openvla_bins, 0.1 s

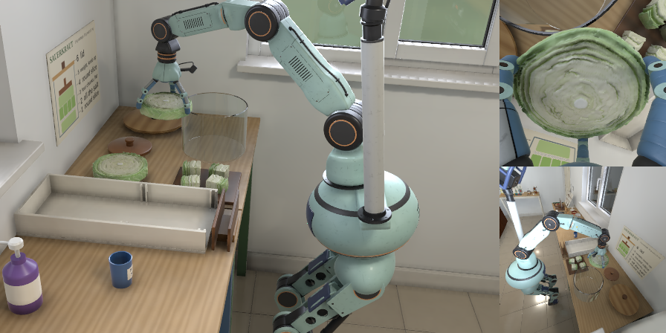R -272 -204 1890, -6 88 47, -10 46 -88, 142, tips 0 -91 141, 76 43 142, -81 47 138. Base. Camera 924, 5 -88 -47

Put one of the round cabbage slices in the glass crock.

146 123 139 128 128 128 255 128 128 128 128 128 128 128 128 128 128 128 128
